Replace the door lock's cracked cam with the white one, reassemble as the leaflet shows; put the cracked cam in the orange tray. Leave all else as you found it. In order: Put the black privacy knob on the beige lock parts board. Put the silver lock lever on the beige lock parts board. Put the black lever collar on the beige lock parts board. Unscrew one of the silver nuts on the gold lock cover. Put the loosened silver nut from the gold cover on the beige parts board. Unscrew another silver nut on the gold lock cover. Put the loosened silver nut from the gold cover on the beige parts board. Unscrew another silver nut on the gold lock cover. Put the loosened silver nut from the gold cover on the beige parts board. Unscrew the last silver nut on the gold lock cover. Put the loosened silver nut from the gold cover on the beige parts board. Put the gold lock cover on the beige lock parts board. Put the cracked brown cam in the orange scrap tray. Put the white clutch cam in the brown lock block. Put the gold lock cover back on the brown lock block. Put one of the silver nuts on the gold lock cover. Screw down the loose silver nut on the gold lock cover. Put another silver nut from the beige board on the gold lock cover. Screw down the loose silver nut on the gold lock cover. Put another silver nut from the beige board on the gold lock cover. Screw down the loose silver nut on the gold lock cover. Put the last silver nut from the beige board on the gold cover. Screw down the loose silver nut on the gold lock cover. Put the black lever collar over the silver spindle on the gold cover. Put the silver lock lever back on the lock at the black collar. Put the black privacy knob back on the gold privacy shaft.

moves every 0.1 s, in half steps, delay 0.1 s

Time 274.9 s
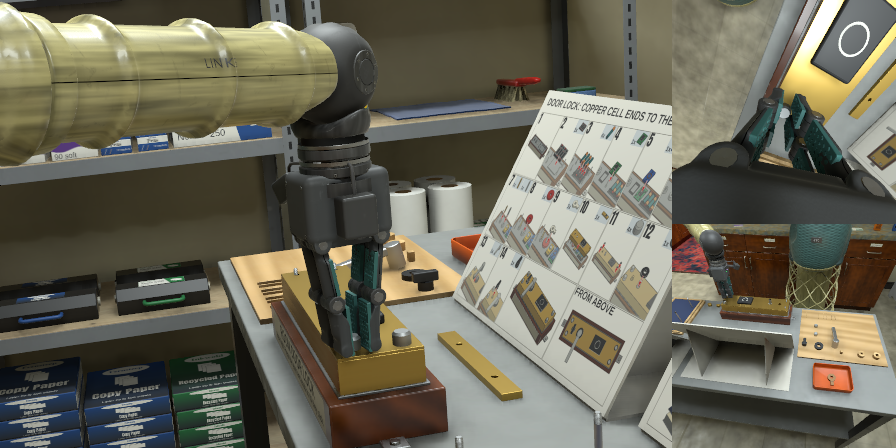C512 R498567459501600500598499521014e422501365

R498502502500604500500
R498502502502602500500e500502502
R498502502502602500500
R498502502500604500500
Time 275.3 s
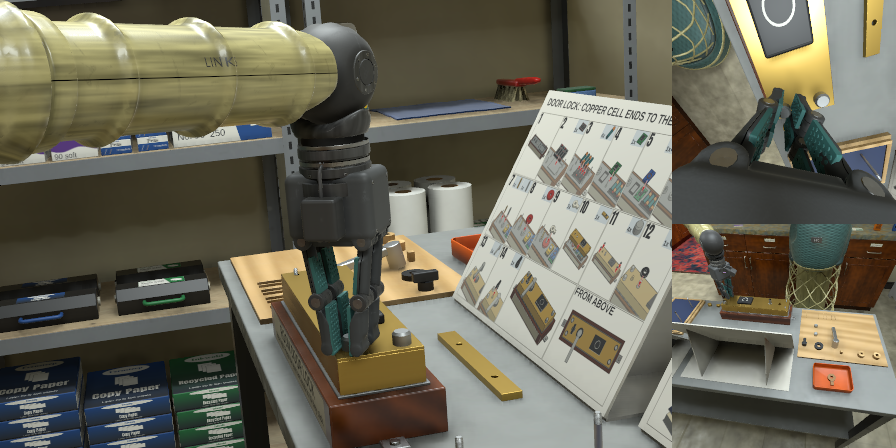C512 R498567459501600500580499440014e422500365

R498502502500604500500e502504502
R498502502500604500500
R498502502502602500500
R498502502502602500500
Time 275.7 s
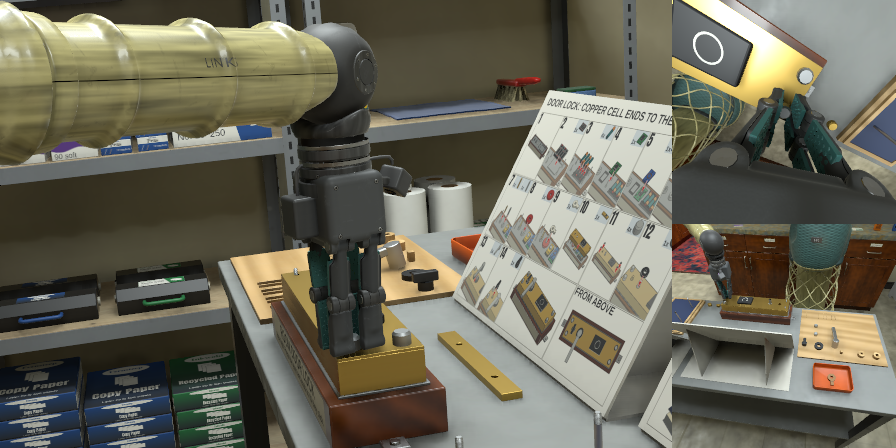C512 R498567459502600500515500401014e422500365

R498502502500602500500e502504502
R498502502500604502500
R498502502502604502500
R498502502500604500500e500500500
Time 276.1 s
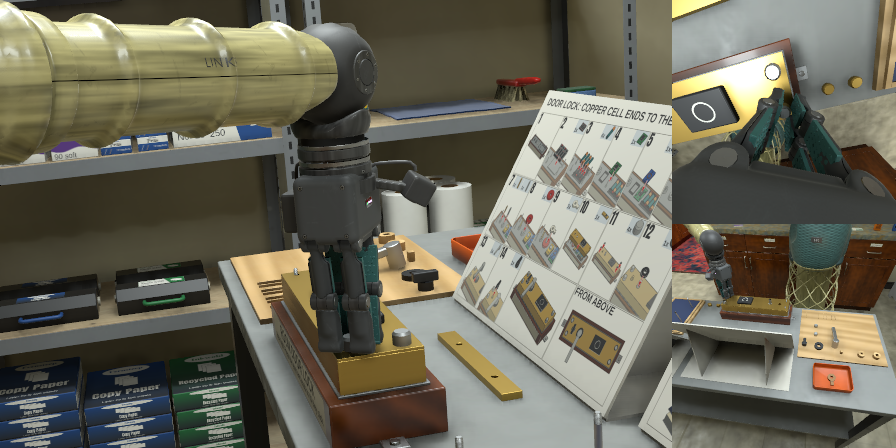C512 R498567458501600500450500413014e422500365

R498502502500602500500
R498502502502602500500
R498502502502604500500e500506500
R498502502502602500500
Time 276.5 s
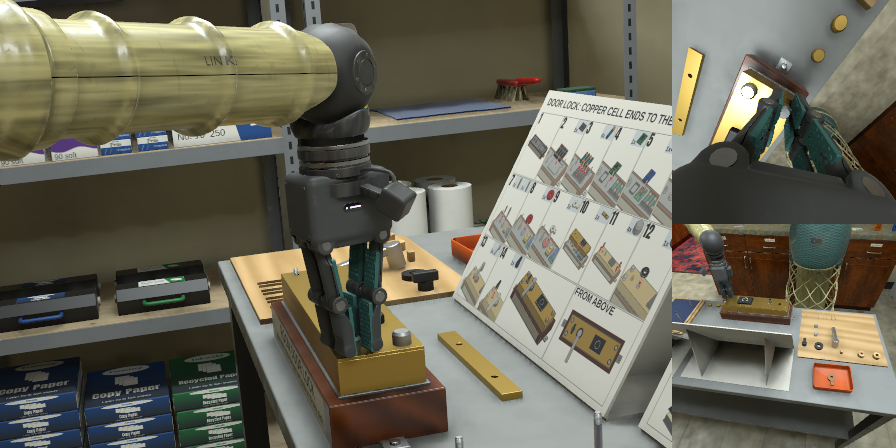C512 R498567458501600499402501481014e422500365

R498502502502582500500
R498502502502544500500
R498502502500512500514
R498500502500500500506
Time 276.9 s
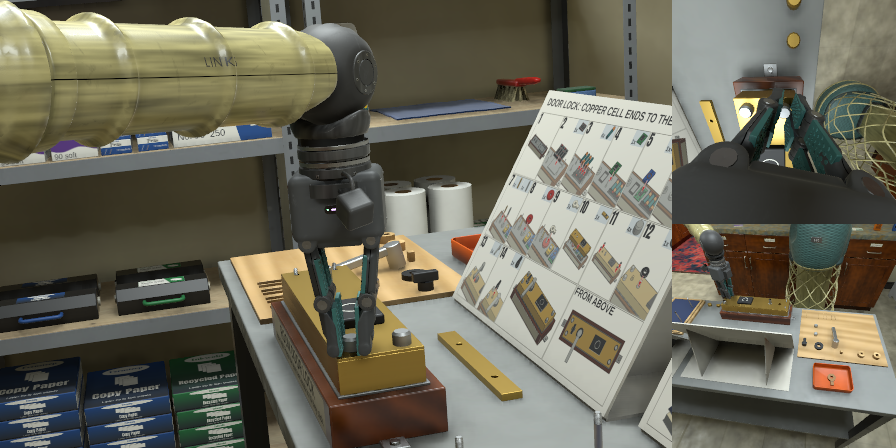C512 R498567459501600499400501509017e422500365

R500498502502478500500
R500496502502438500500
R500498500500410500500e500506500
R500500502498400500500
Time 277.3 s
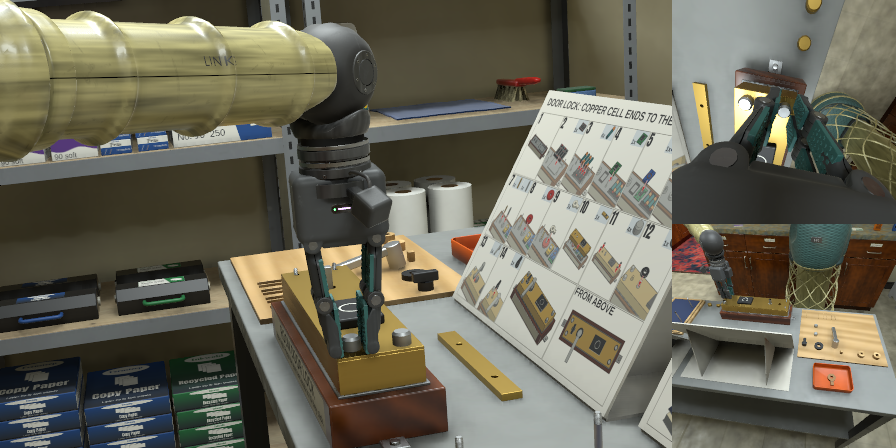C512 R498567459501600500408501461020e422500365

R498502500500398500500
R498498500500398500500
R498498500500398500500e500506500
R500498502500398500500
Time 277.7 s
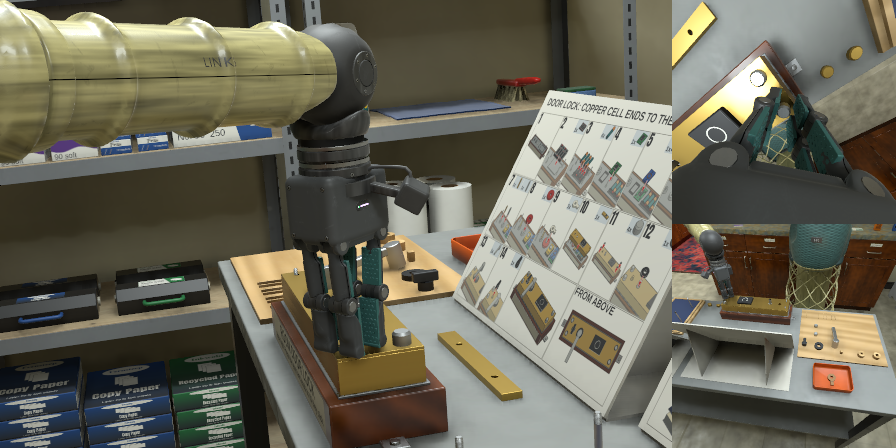C512 R498567459501600500452501412020e422500365

R500500502500400500500
R500500502498400500500
R498500502498398498500e500500500
R498498502500398500500
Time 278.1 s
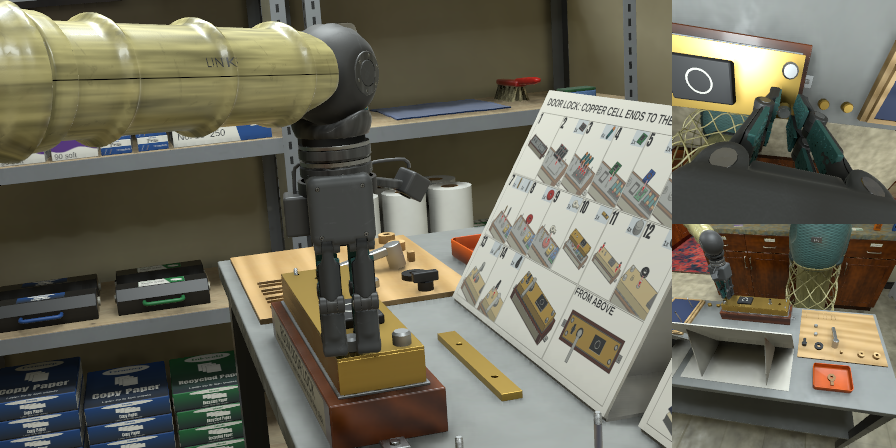C512 R498567459501600500535499406020e422500365

R500498500500398500500e500506500
R500498500500398500500
R498502500500398500500
R500500502500398500500
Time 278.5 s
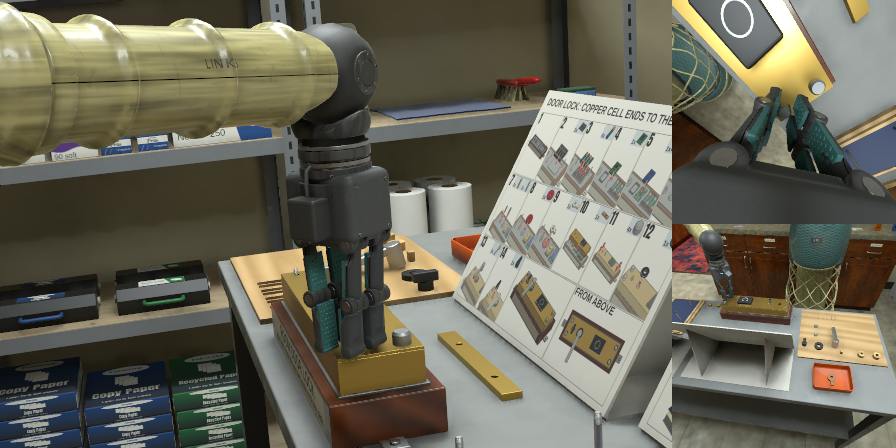C512 R498567459501600500586499448020e422500365

R500498502500400500500e502504502
R500498502500400500500
R498500500500398498500
R498498500500398498500e500500502
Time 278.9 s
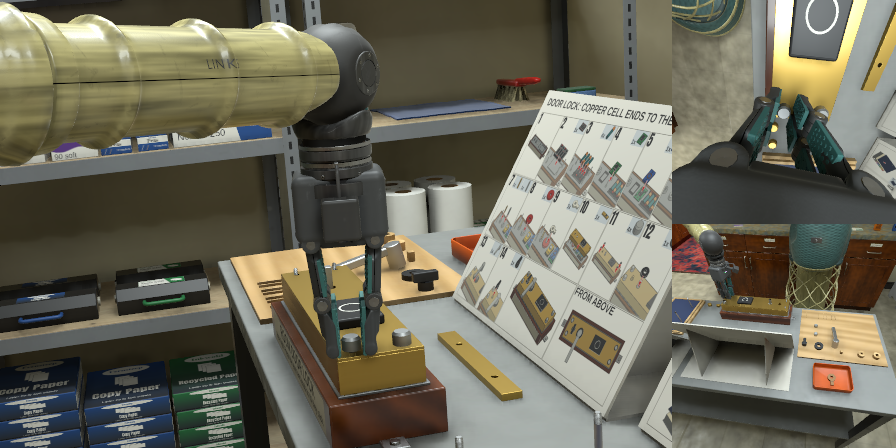C512 R498567459501600500595499531020e422500365

R498498502500400500500
R500500502500400500500
R500500500500398500500e500502500
R498500500500398500500
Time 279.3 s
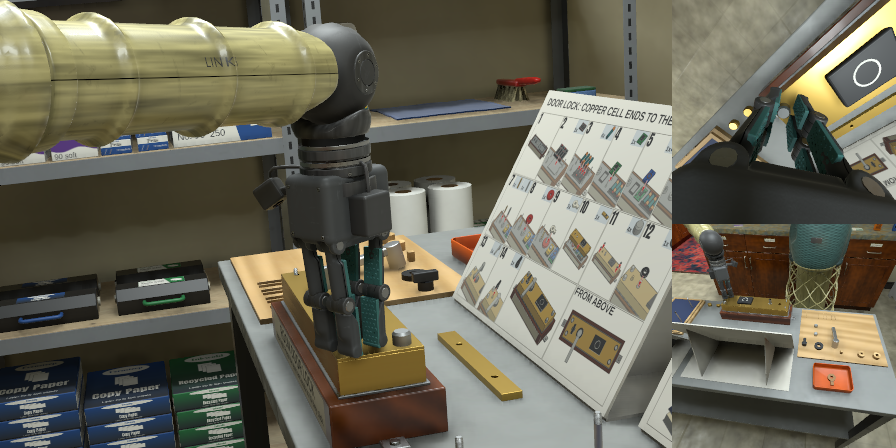C512 R498567459501600500548500588020e422500365

R498500502500398500500
R500498502500398498500e500504500
R500498502500400498500
R500500500500402500500
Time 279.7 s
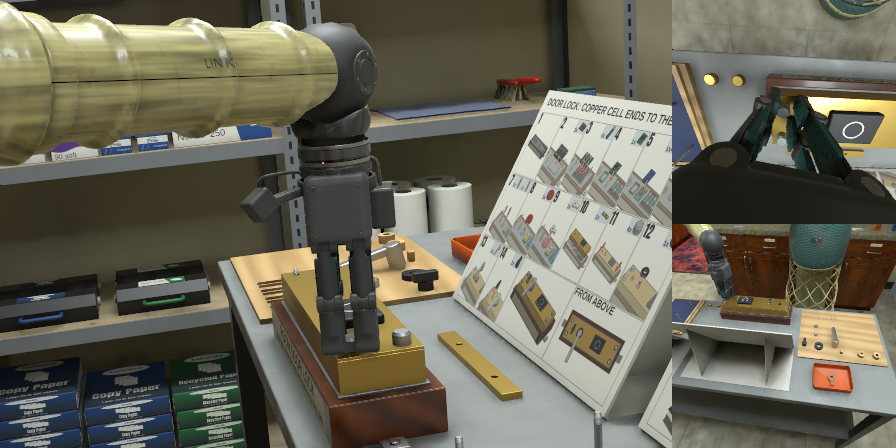C512 R498567459501600500483500599020e422501365

R500500500500432500500
R500498502500472500481
R498498502
hold
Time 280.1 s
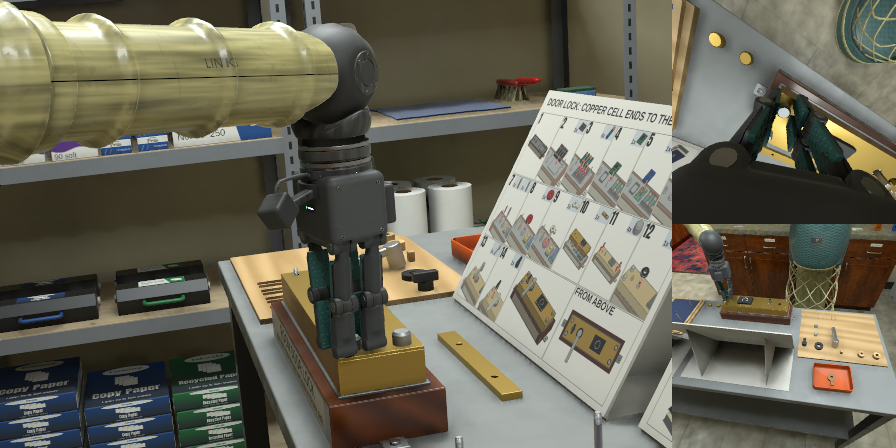C512 R498567458501600500454500589014e422500365

hold
R498500502498504500500
R498500502500536500500e500504500
R498500502500576500500
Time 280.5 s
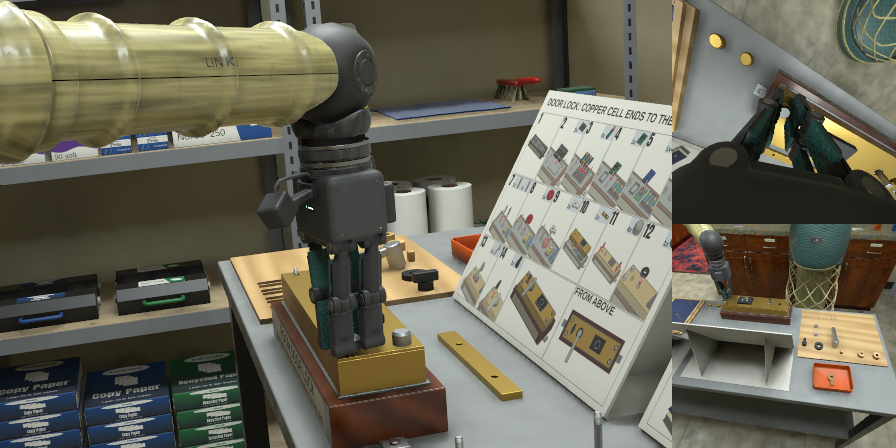C512 R498567459501600500464501593014e422500365

R498500502500596500500e502504502
R498500502500602500500
R498500502500602500500
R498500502500604500500e500500500
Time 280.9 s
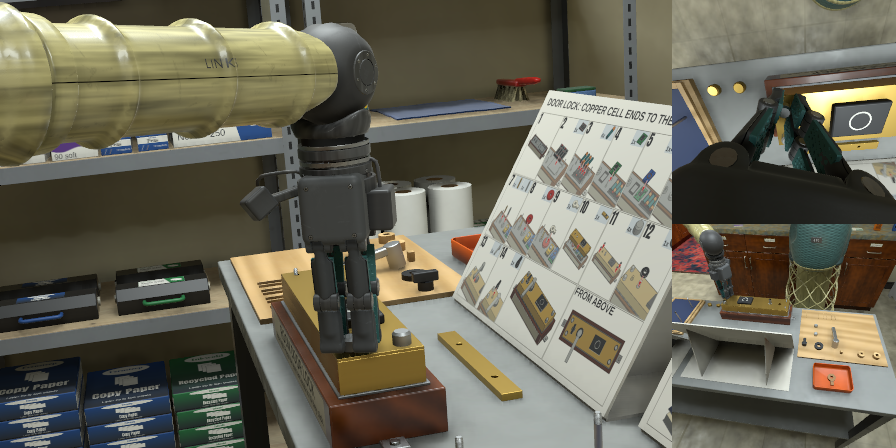C512 R498567458501600500536500593014e422500365

R498500502500604500500
R498500502500602500500
R498500502500602500500e502504502
R498500502502602500500
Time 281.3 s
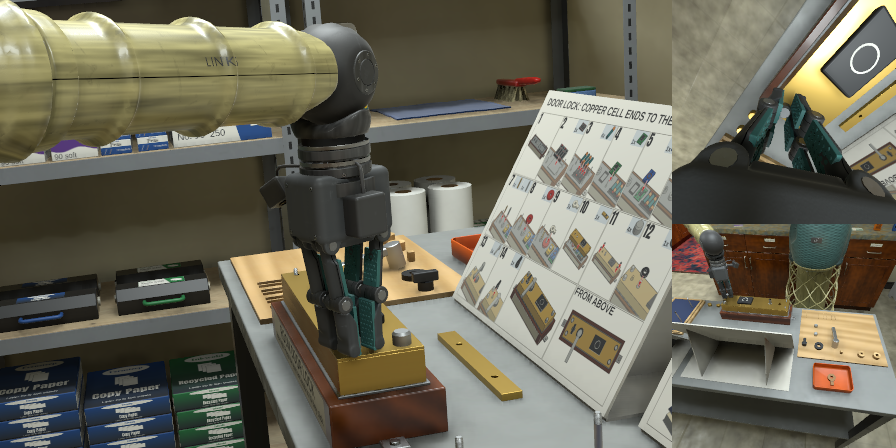C512 R498567458501600499591499542013e422500365

R498500502502602500500
R498500502500602500500e500500500
R498500502500604500500
R498500502500602500500
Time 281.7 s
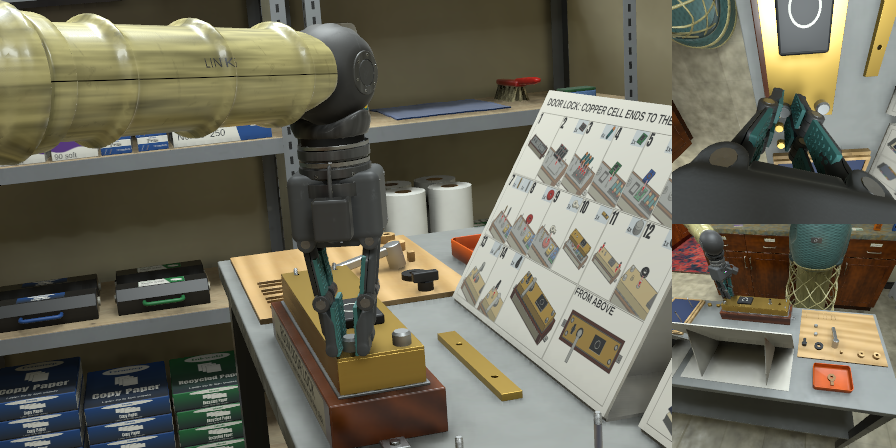C512 R498567458501600500591499458013e422500365

R498500502500602500500e502502502
R498500502500602500500
R498498502502602500500
R498498502502602500500e498502498
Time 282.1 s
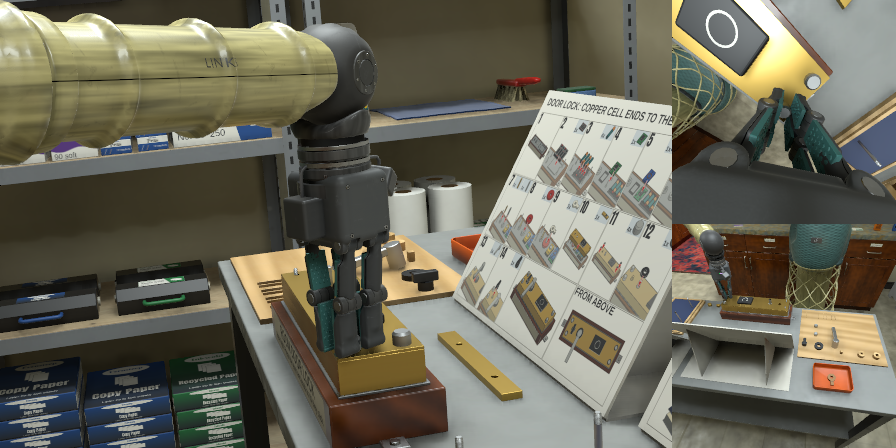C512 R498567458501600500537499407013e422500365

R498498502500602500500
R498498502500602500500
R498498502502602500500e500502502
R498498502502602500500
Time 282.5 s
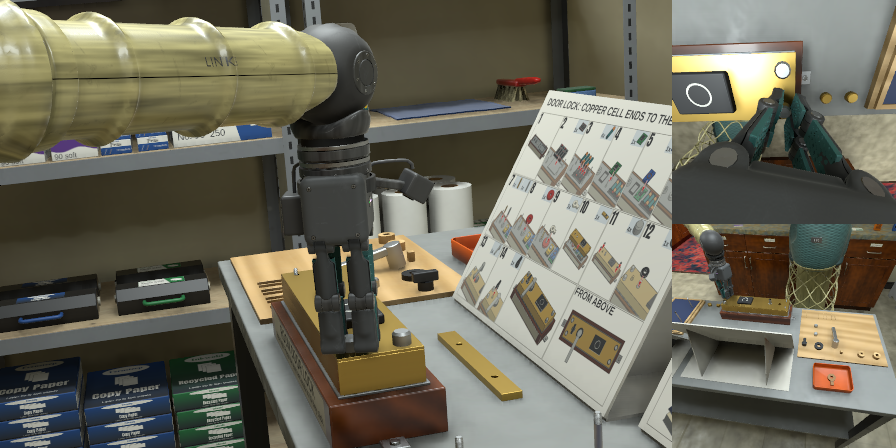C512 R498567459501600499462500407013e422500365

R498498502502602500500
R498498502500602500500e502502502
R498498502500602500500
R498498502502602500500
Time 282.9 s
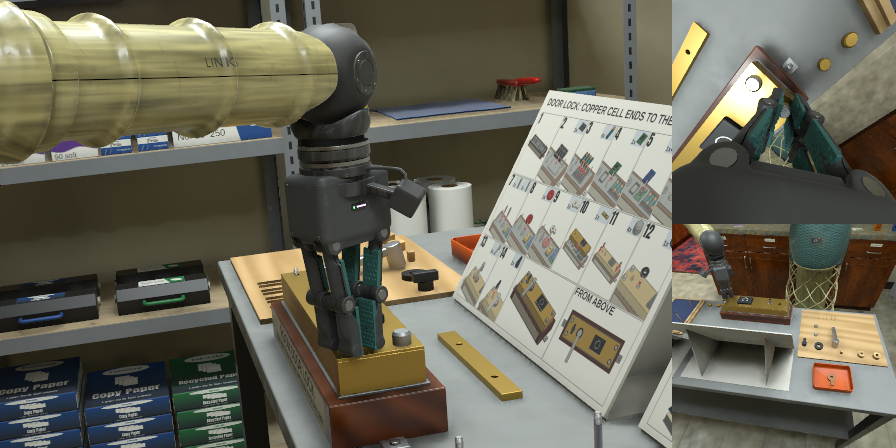C512 R498567459501600499413501451013e422500365

R498498502502602500500e498502498
R498498502500590500500
R498498502500552500500
hold
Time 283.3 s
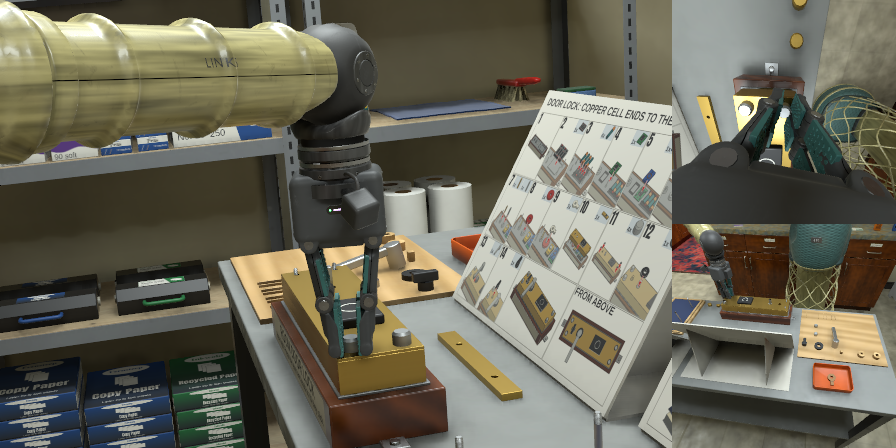C512 R498567459501600499400501509013e422500365

hold
R498498502500498500514
R498498502500488500506
R500498502500454500500
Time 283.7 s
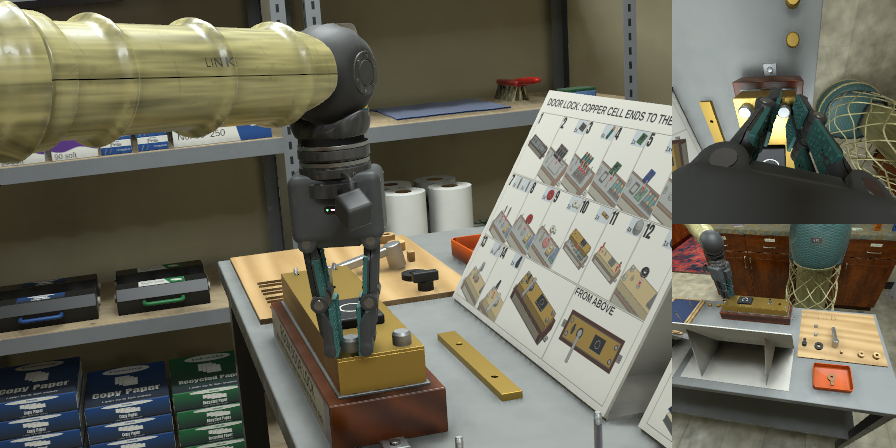C512 R498567459501600500400501507028e422500365

R500500500500418500500e500506500
R500500500500402500500
R498500500500398500500
R500498502500398500500
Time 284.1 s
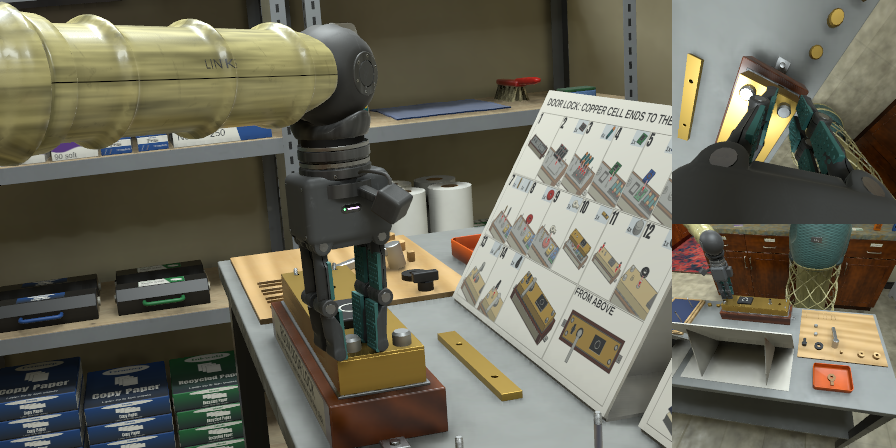C512 R498567459501600500424501435020e422500365

R500498502500398500500e500502500
R500498502500398500500
R498500500498398500500
R498498500498398500500e500506498
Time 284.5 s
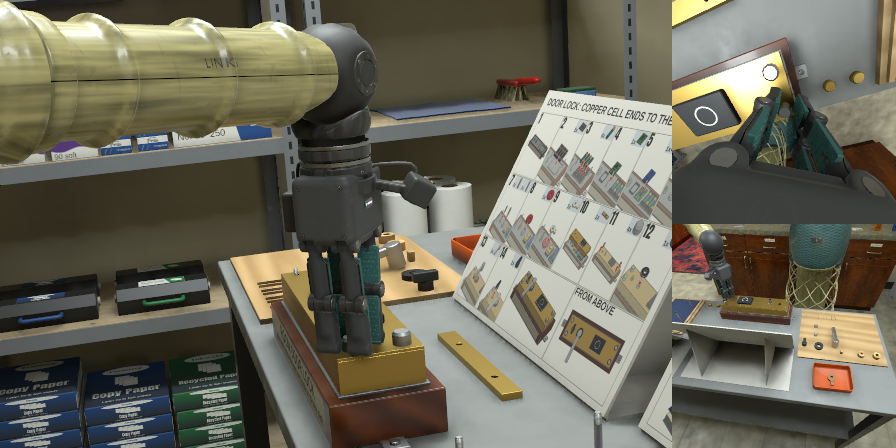C512 R498567459501600500490500400020e422500365

R498500502500398500500
R500500500500400500500
R500500500500398500500
R500498502500398500500
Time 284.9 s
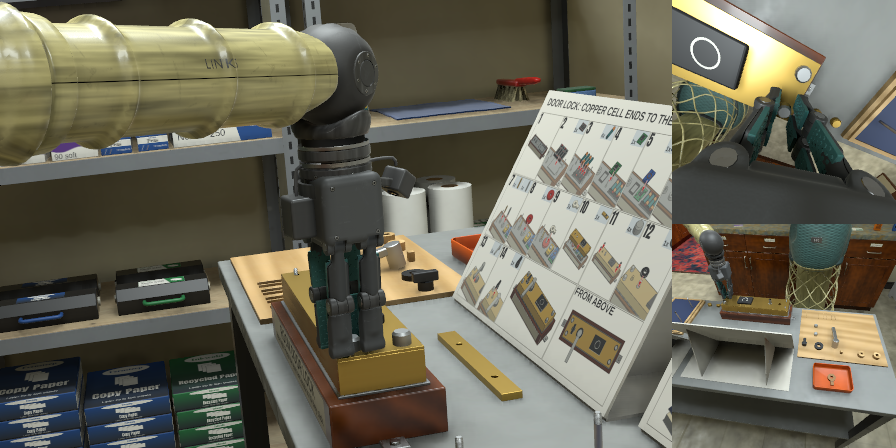C512 R498567458501600500554500416020e422500365

R500498502500400498500e498504498
R498498502500400498500
R498500500500398500500
R500498500500398500500e500504500
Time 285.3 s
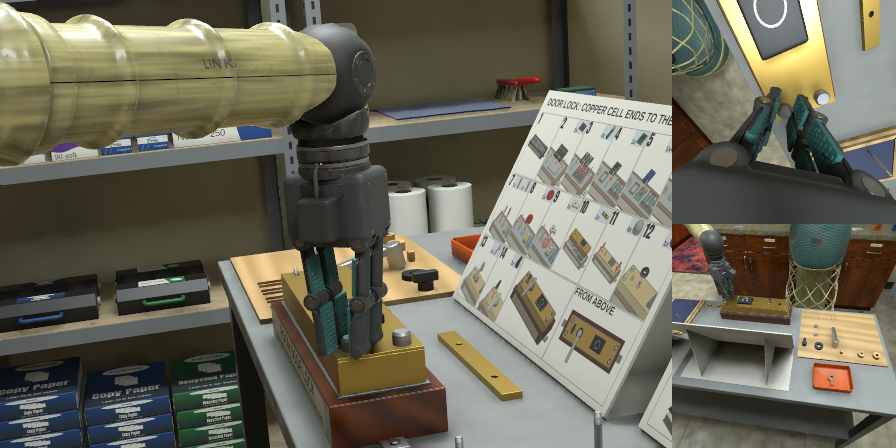C512 R498567459501600500597499476020e422500365

R500500502498398500500
R498500502498398500500
R500498502500398500500
R500498500500400500500e500504500
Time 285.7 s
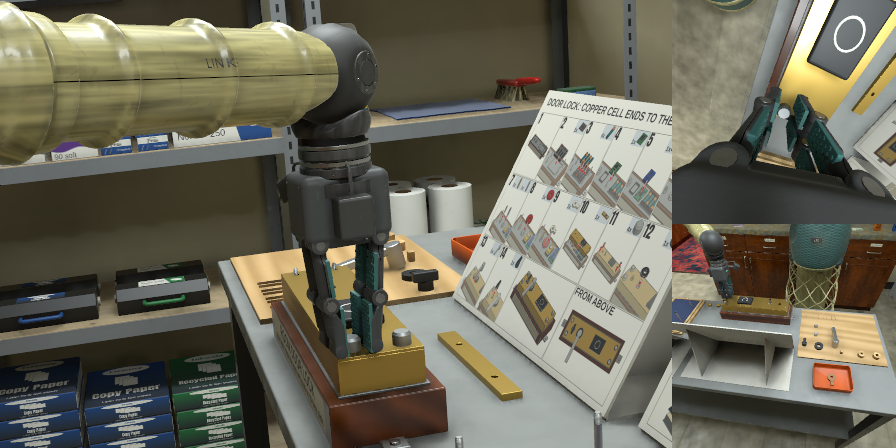C512 R498567459501600500587500550020e422500365

R498500500500400500500
R498502500500398500500
R500500502500398500500
R500498502500398500500e500502500
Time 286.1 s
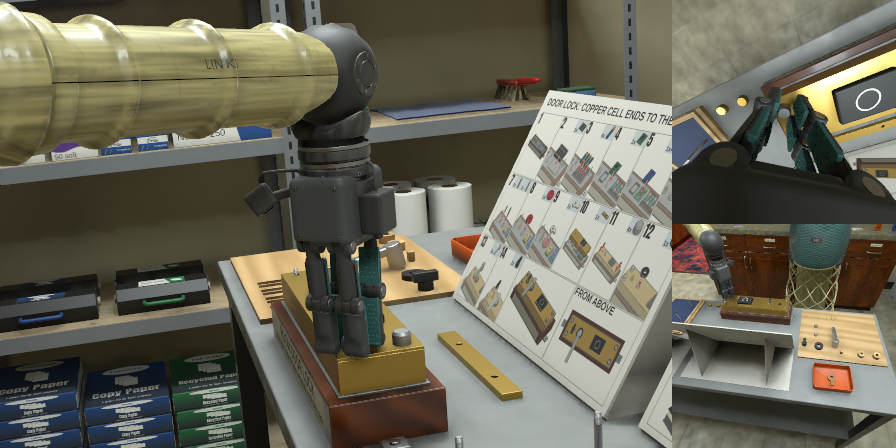C512 R498567459501600500519500598020e422500365

R500498502500398500500
R498498500500398500500
R498498500500418500500e500504500
R498500502500458500500
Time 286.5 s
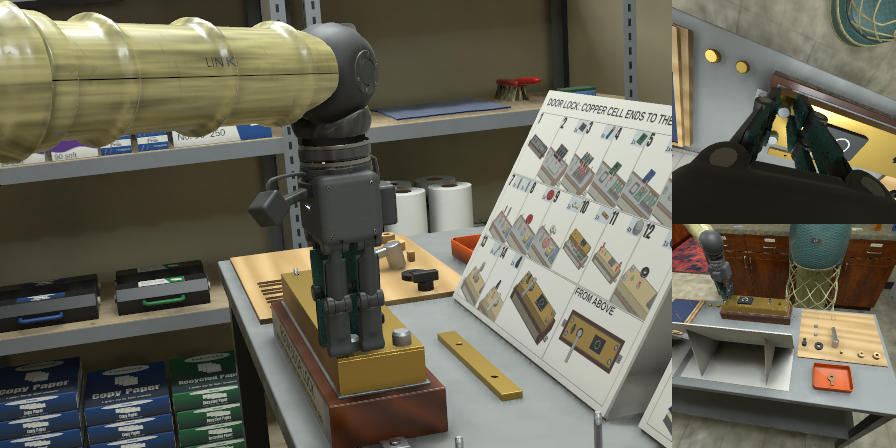C512 R498567459501600500456501590020e422501365

R500500502500488500481
hold
hold
hold
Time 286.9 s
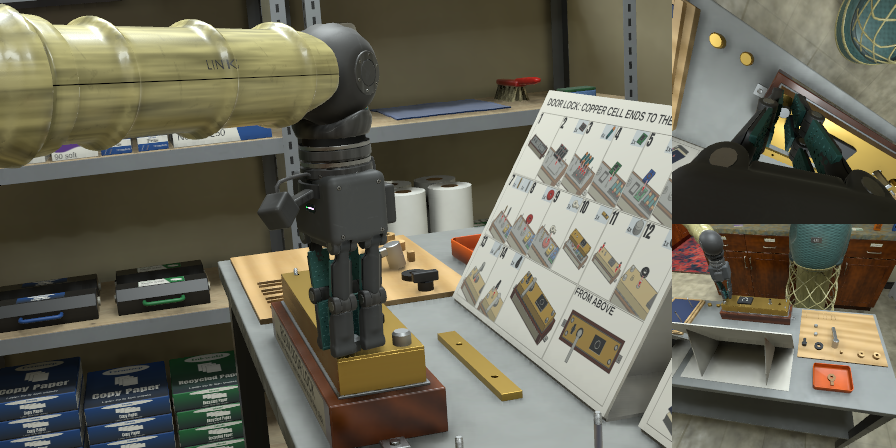C512 R498567458501600500454500589014e422501365

R498500502500520500500
R498500502500560500500
R498500502500590500500
R498500502500602500500e500502500
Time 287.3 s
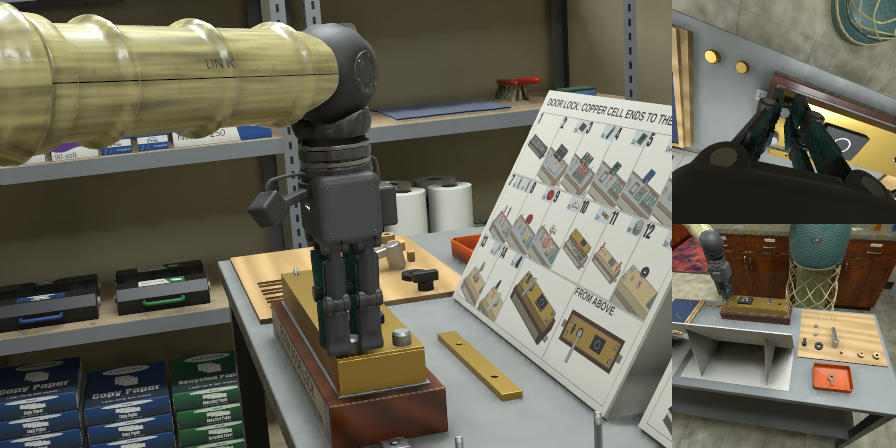C512 R498567458501600500491500600013e422500365

R498500502500602500500
R498498502500602500500
R498498502500602500500e500502500
R498498502500602500500
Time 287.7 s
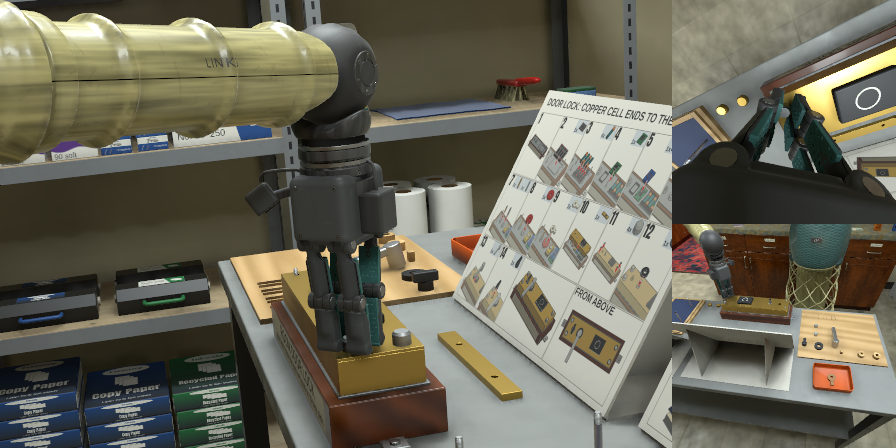C512 R498567458501600500563500578013e422501365

R498498502500602500500
R498498502500602500500e502502502
R498498502500602500500
R498498502500602500500
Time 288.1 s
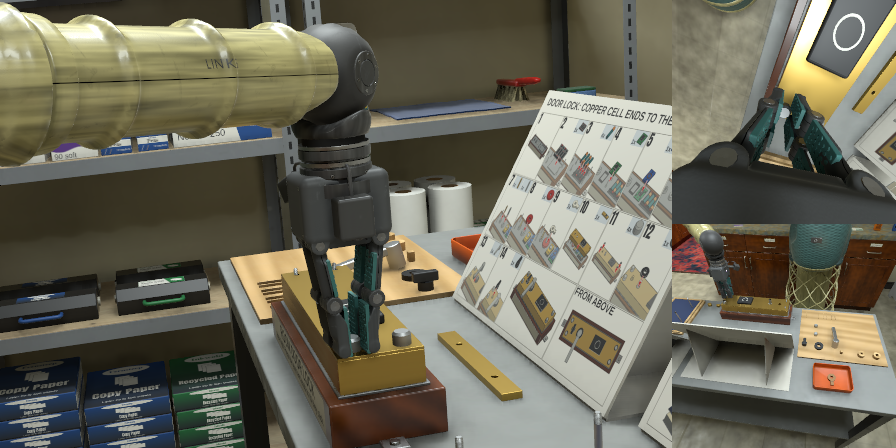C512 R498567458501600500599499513013e422501365

R498498502500602500500
R498498502500602500500e500504500
R498498502500602500500
R498498502500602500500
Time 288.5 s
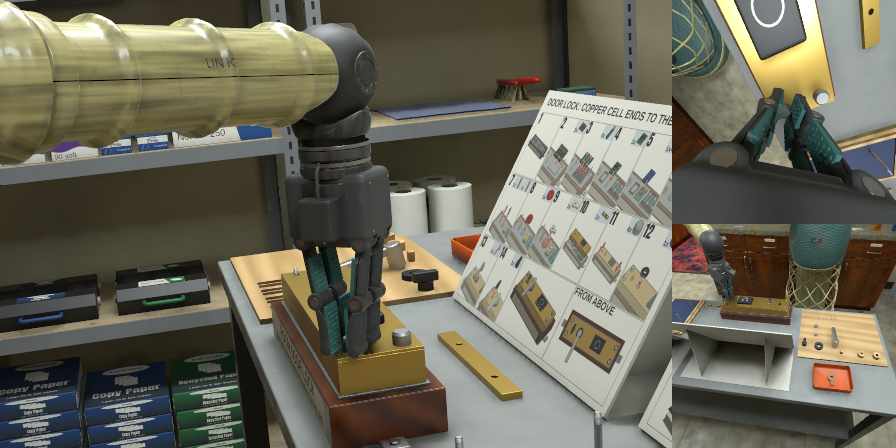C512 R498567458501600499574499433013e422501365

R498498502500602500500e497502496
R498498502500602500500
R498498502500600500500
R498498502500602500500
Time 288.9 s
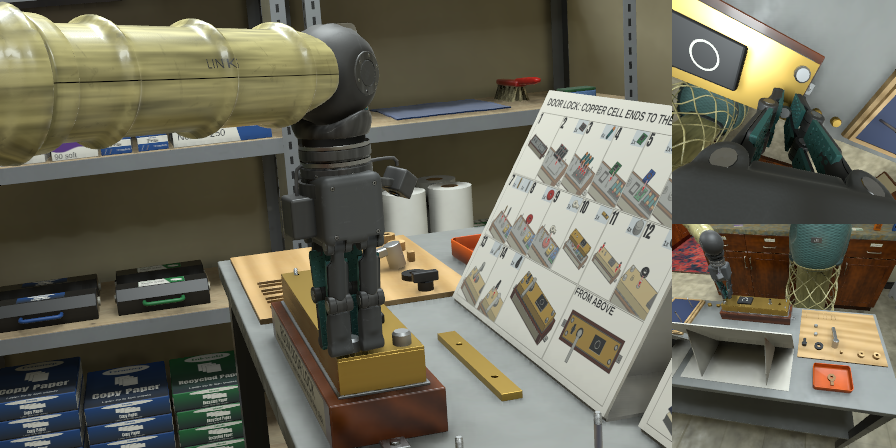C512 R498567459501600499517499401013e422500365

R498498502500602500500e500504500
R498498502500602500500
R498498502500602500500
R498498502500602500500
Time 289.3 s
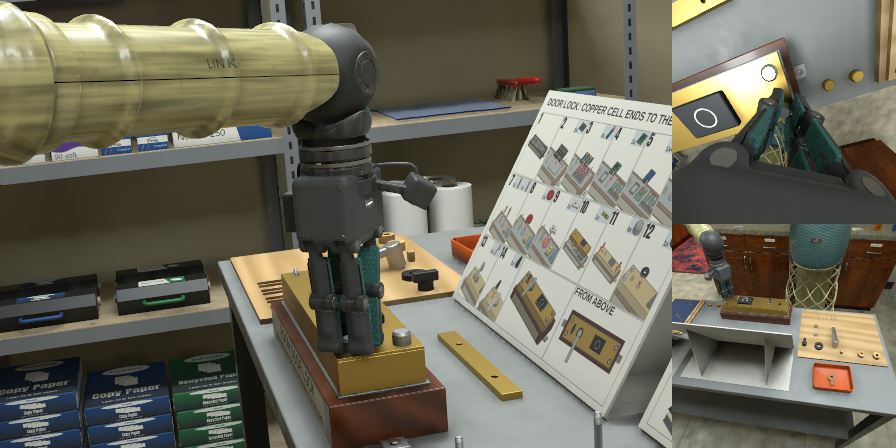C512 R498567458501600499444500417013e422500366

R498498502500602500500e500504500
R498498502500602498500
R498498502500602498500
R498498502500598500500e497504496
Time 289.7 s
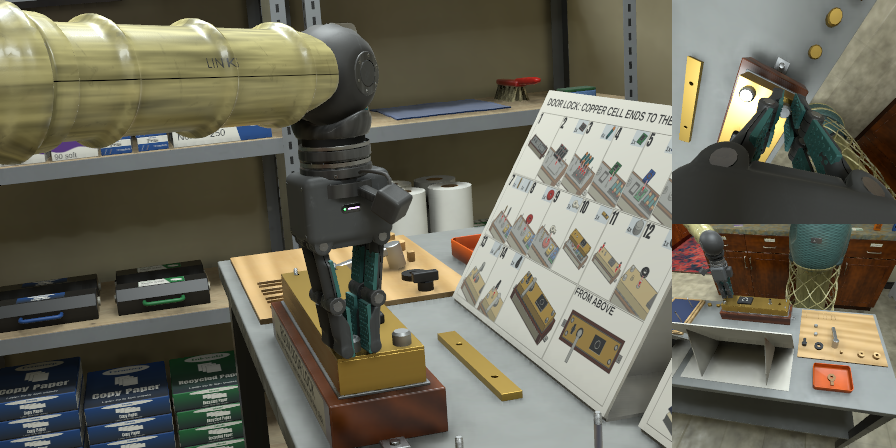C512 R498567459501600499401501488013e422500366

R498498502502568500500
R498498502502528500500
hold
R498498502500500500500
